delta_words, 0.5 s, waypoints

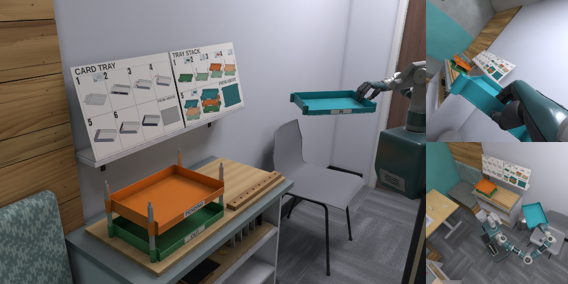R 743 487 1814, -63 76 -17, -73 -65 -22, 4, tips 15 37 124, 21 59 125, 4 52 124, -12 52 122, -28 57 109. Base. Camera 1566, 0 36 93, 100 0 0

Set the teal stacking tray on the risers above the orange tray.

R up 1 away 2 tipleft 1 close 4t500521492i500487495m500497498r500500500l501498499 B491538535
